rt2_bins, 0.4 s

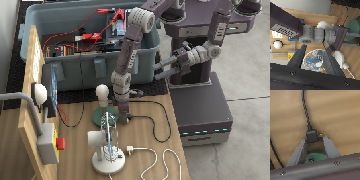R 427 -464 629, 0 0 -100, 100 0 0, 40. L 404 -310 882, 23 -96 -18, 5 20 -98, 46. Camera 1589 -517 2036, -69 6 -72, 11 99 -2

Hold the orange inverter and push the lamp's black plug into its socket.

0 128 128 128 128 128 128 255 128 128 128 128 128 128 149
